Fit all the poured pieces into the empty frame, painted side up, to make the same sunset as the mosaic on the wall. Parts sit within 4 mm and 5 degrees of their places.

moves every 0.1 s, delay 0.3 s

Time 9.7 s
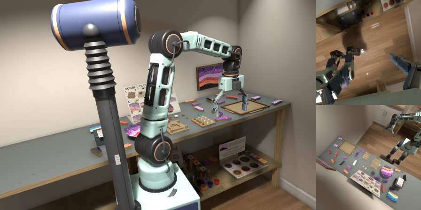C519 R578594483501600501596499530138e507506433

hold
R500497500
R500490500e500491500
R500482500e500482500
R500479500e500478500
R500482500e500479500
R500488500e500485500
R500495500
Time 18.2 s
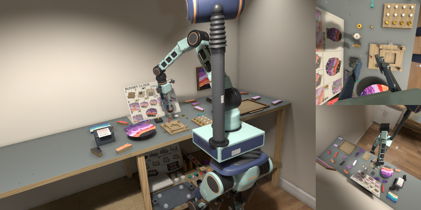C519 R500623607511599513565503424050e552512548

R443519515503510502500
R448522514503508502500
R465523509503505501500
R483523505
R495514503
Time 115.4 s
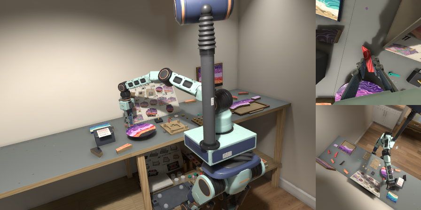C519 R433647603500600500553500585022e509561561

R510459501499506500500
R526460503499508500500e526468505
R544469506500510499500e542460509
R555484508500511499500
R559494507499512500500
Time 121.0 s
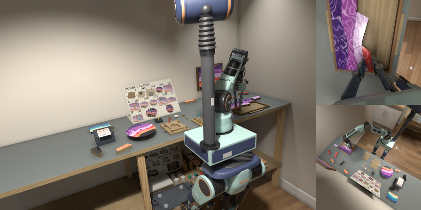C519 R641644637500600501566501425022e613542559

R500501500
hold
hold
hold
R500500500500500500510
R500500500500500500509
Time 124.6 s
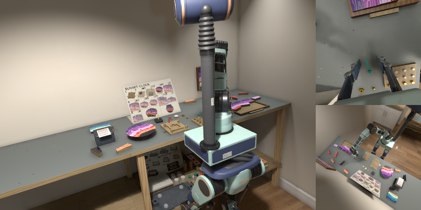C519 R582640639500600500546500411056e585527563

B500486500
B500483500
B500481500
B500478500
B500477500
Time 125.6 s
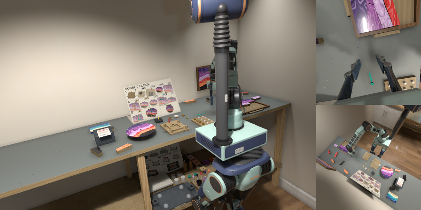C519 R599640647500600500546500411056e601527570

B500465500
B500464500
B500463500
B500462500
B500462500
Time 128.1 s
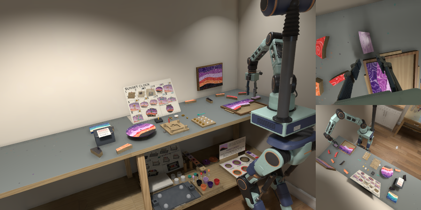C519 R688640686500600500546500411056e690527609

B500484500
B500486500
B500489500
B500491500
B500494500
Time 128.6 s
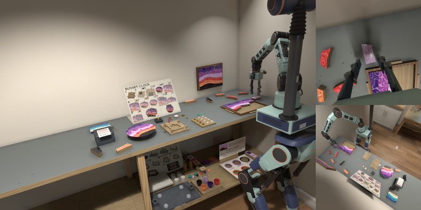C519 R698640691500600500546500411056e700527614

B500496500
hold
hold
hold
R500506498
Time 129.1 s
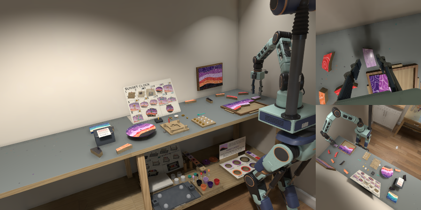C519 R701641692500600500546500411056e704527616

R500512496
R500515497
R500514499
R500510499499501500500
R500506499
R500502500500500500500
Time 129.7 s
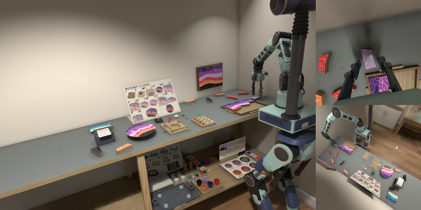C519 R701645691500600500546500411056e705528616

hold
hold
R500500500500500500460
R500500500500500500460
R500500500500500500460
hold
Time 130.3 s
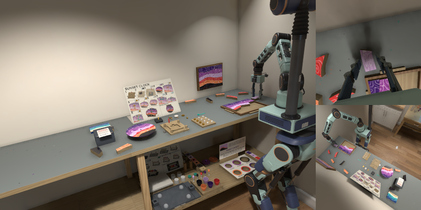C519 R701648691500600500546500411056e705530618

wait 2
R499500500500500500460
R500500500500500500490
R500500500500500500490
R500500500500500500490
hold
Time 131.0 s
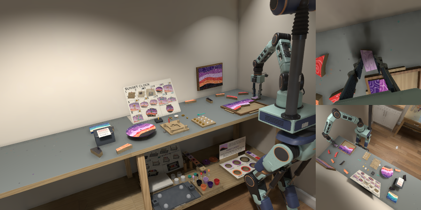C519 R701648691500600500546500411040e704530618

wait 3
R500494500
R500487500500498500500
R500481499500490500500
R499477498500480500500
R495478493500467500500
R491480487500456500500
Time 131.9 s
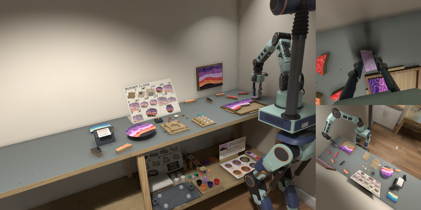C519 R701645691500600500547500412039e704528617

R490486483500452500500e512488484
R489491482500451501500
R489495482499450501500
R488497483499450500500
R488499483500450500500
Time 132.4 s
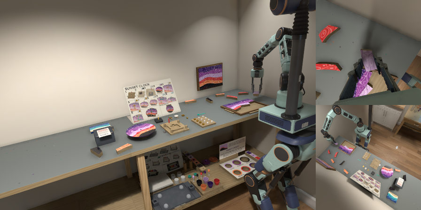C519 R698635687501600501587500450039e708522609

R489500483500451501500e513497490
R490499483500450501500e515499490
R490500482499450500500e513499491
R488500482500450500500e512499492
R488500482500450500500e512500492
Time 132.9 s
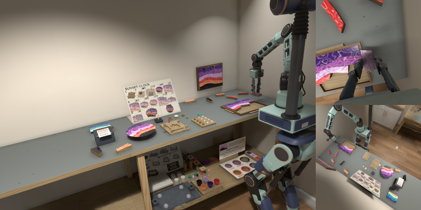C519 R693633677500600501592499540039e714518603

R488501480500450500500e512501492
R487503479499452500500
R487505480499457501500
R489508482499464501500
R492512487500479500500
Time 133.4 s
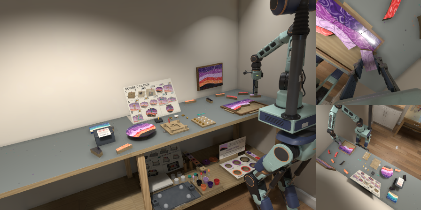C519 R687633667500600501522499597039e720518598

R495514492500492500500
R497511497
R499505499
hold
R500500500500500500500
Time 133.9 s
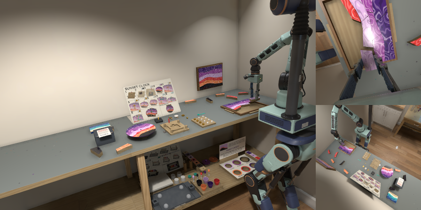C519 R681638658500600500461500592039e723519598

hold
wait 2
R499501500
R498503501
R498505501501500500500
R499506501
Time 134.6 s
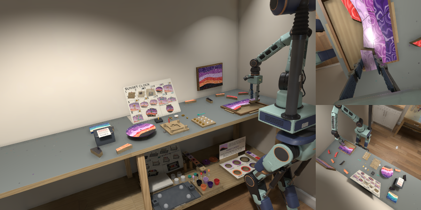C519 R681640658500600500461500592039e723520599

R500505500
R500505500
R500505500
R500506500
R500506500
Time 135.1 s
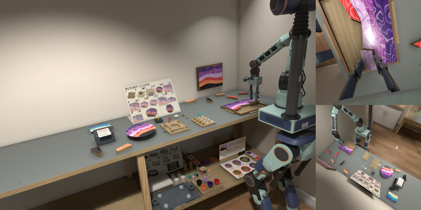C519 R680642658500600501461499592039e723520600

R500504501
R500502503
R499501505
R499501505
hold
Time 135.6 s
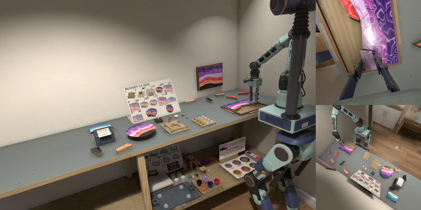C519 R680645658500600501461499592039e723522601

hold
R500500500
hold
hold
R500500500500500500510
R500500500500500500508
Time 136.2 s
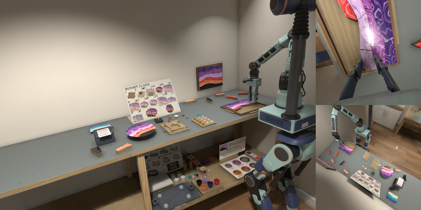C519 R680646660500600501461499592039e723523603

hold
hold
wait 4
R500494500e504500497
R499488502500501500500e503497495
R495482511500507500500
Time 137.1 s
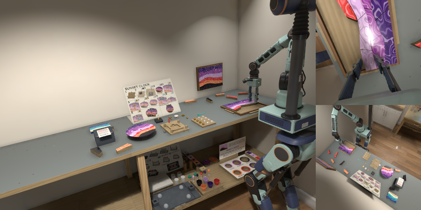C519 R680646660500600501461499592047e723523603

R489479524500514500497
R483485539499524500500
R479494549499533501500
R476499552500538500500
R476500552500540500500e469524533
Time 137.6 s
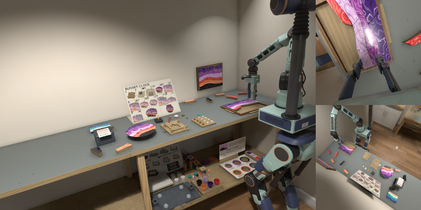C519 R678638665500600501471499596045e721522603

R476500552501540500500e468528533
R478502552501538500500e465530531
R478502550501533499500e463534529
R479504546501526499500
R486508533501515500500
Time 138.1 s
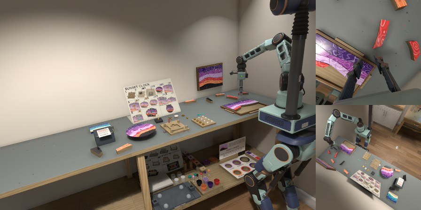C519 R664637692499600499539501592044e705534620

R492510519501506500500
R497507509
R499504504
hold
R501500501
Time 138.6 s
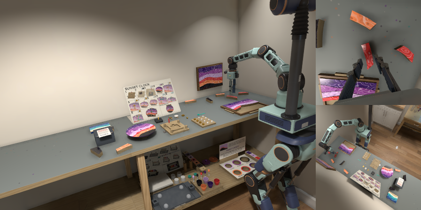C519 R655639711499600499572501570044e688552632

hold
hold
hold
R499506499
R499512499
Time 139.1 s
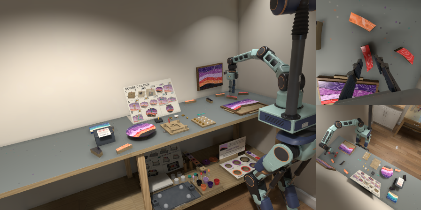C519 R654640712500600500572500569044e687553632

R499515499
R499513500
R500509500
R500505500
R500502500
R500501500
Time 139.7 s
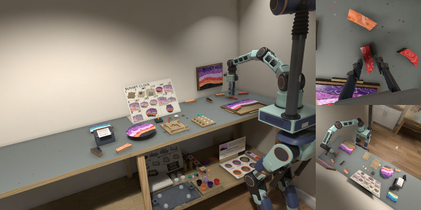C519 R654646712500600500572500569044e687555633

R500500500500500500460
R500500500500500500460
R500500500501500500460
R500500500501500500463
hold
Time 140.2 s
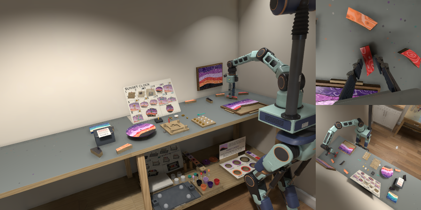C519 R654647712500600500572500570044e687555633

hold
hold
hold
R500494500
R500487499499501500500
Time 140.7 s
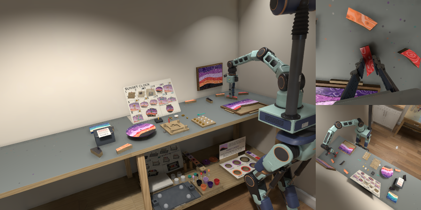C519 R654647712500600501572500569029e687555633

R502475496499507500500
R504468490500515500500
R511470474500527500500
R518481459499537500500e521451472
R520490453499542500500e519453469
R519497453499544500500e512459469
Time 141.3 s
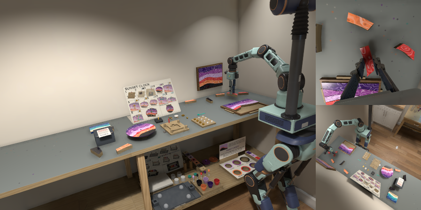C519 R655640711500600500577500564028e688548630

R519500453498545500500
R519500455498544500500
R519500455499546500500
R519500455499545499500
R520500452499544499500
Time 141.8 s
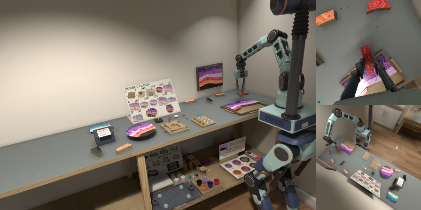C519 R665633687500600501599500489028e697523614

R520501451499543500500e496476466
R519504455499536500500e498482472
R516509462499527499500e498488480
R510513475499515499500e499495493
R505515488499506500500e500501503
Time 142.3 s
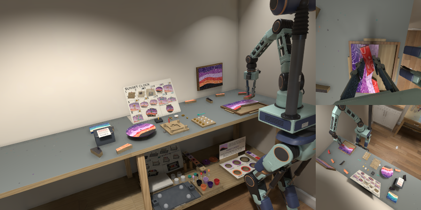C519 R677633662500600501558501419028e694507595

R502512496499501500500e501503506
R500506499
hold
hold
hold
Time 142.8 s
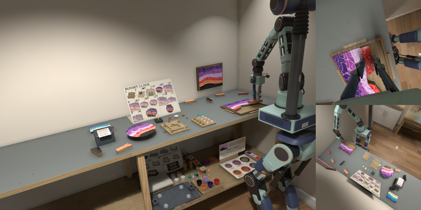C519 R682639650500600500534500406028e694505592

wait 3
R499502501
R498503502501499500500
R498505501
R499505500
R500506500
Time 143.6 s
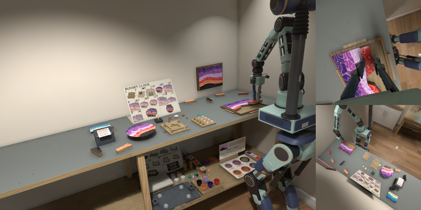C519 R682640650500600500535500406028e694505592

R500506500
R500506500
R500505500
R500504500
R501503501
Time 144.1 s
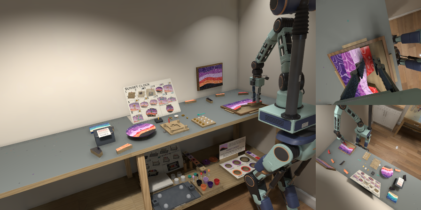C519 R682643651500600501536500407028e694506594

R501502502
hold
hold
R500500500
hold
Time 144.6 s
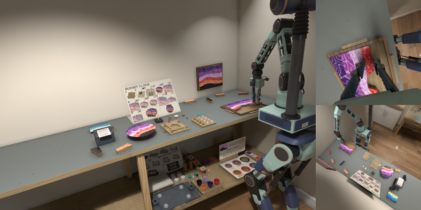C519 R682645651500600501536500407028e694507596

hold
R500500500500500500510
R500500500500500500508
hold
hold
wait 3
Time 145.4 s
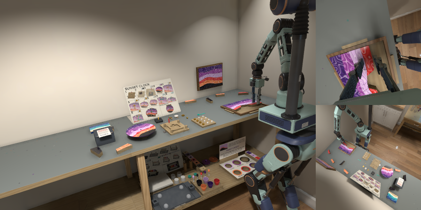C519 R682645651500600501536500407037e694507596

hold
R500495500
R500488503
R502481517501503499500
R504480535502506499505
R505486550502509499500
R506494559503511499500
R506499565505513499500e499524532
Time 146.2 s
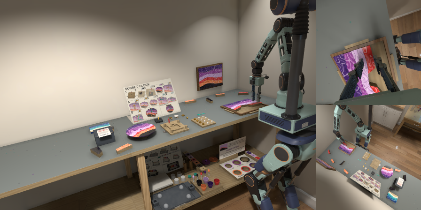C519 R682640654501600501534501406037e694506594

R506500564506515499500e498526531
R506499564507515499500e495528530
R506499564507515499500e494531530
R506499565507515499500e493535531
R507500563506514499500
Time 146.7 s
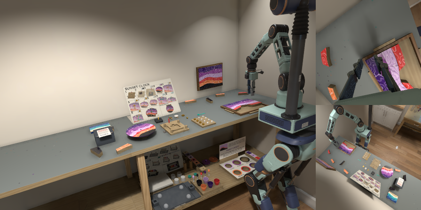C519 R684636685503600507513507401042e693517608

R506502560506511500500
R506505556506509500500
R505510542504506500500
R502516525503503500500
R501514513
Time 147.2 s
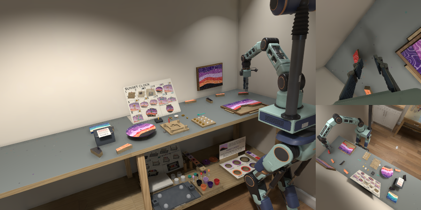C519 R686635719506599515487516402042e689538626

R501507506
hold
hold
R500500500500501500500
hold
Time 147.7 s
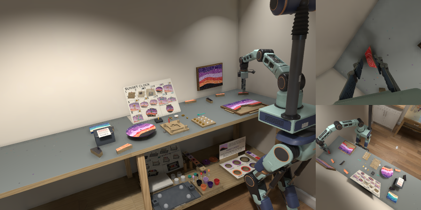C519 R687641732507598518482520404042e687555633

R500501500500500500500
R500500500
hold
hold
R499505499
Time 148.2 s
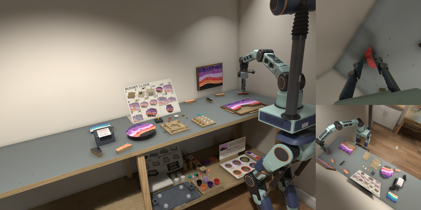C519 R687641732507598519481520404042e687555633

R498511499501499500500
R499514499
R500512500
R500509500
R500505500
R500502500
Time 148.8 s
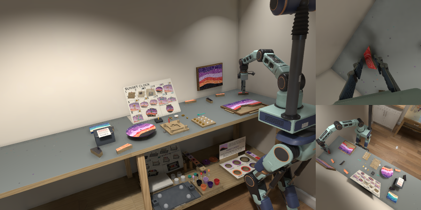C519 R687645732507598520482521404042e687555633

hold
hold
R500500500500500500460
R500500500500500500460
R500500500500500500460
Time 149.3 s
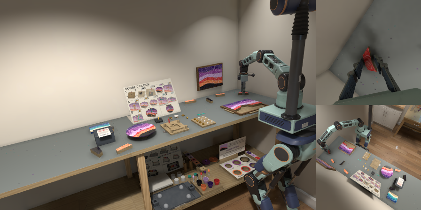C519 R687648732507598520482521404042e687556634

hold
hold
hold
hold
hold
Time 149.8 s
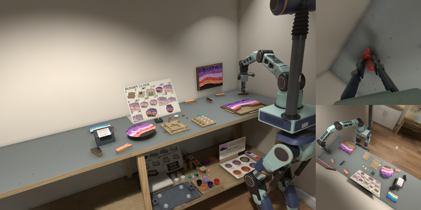C519 R687648732507598520482521404026e687556634

R500494500
R499486498
R497472491500499500500
R493463481500497500500
R488471465499496500500
R483486451499495500500e501445468
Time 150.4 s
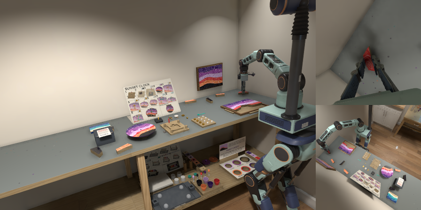C519 R687645732507598520482521404025e687554633

R480495442499494500500
R480498439499494500500
R479501438498493500500
R479501438498492500500
R479501438498492500500
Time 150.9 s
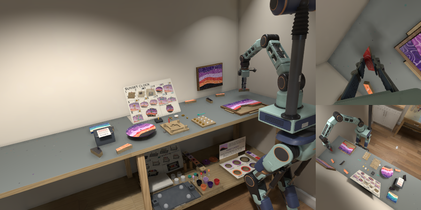C519 R680633711506598521490522403025e687527618

R479501438498493500500
R479501438498493500500
R479500439499493500500e496479465
R479503439499494500500
R481506442498495500500
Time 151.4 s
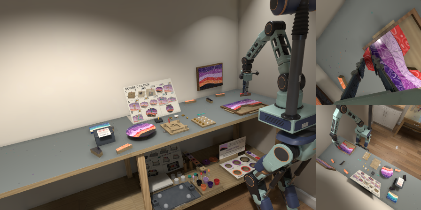C519 R671633681504598522502522402025e683508597

R485513457
R492518476499499500500
R497515490
R499507497
R500502499
